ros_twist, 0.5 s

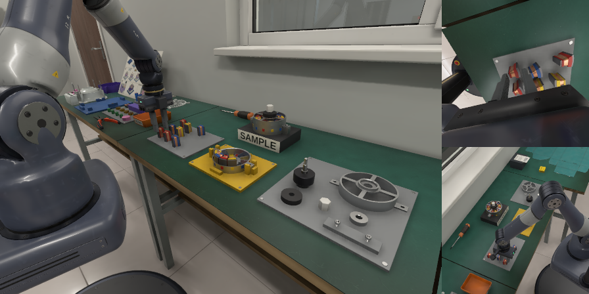R 371 314 47, 0 0 -100, 96 28 0, 30. Base. Camera 174 -464 343, 44 78 -45, 85 -52 -6

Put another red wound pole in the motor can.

twist: {linear: {x: -0.001, y: 0.000, z: 0.004}, angular: {x: 0.00, y: 0.00, z: 0.00}}
gripper: {position: 0.000}
cmd_vel: {linear: {x: 0.000, y: 0.000}, angular: {z: 0.000}}
